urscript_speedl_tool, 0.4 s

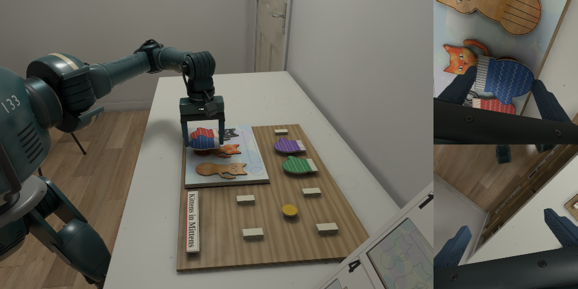R -330 157 219, 0 100 0, 51 0 86, 110. L -46 431 719, 0 100 1, -100 0 -7, 83. Base. Camera 1290, -1 53 85, 100 3 0

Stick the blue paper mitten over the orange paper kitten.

speedl(in_tool([0.000, 0.000, 0.000, 0.00, 0.00, 0.00]), a=5) # right
rq_move(0) # right
speedl(in_tool([0.000, 0.004, 0.011, 0.00, 0.00, 0.00]), a=5) # left
rq_move(80) # left
set_base([0.000, 0.000, 0.000])
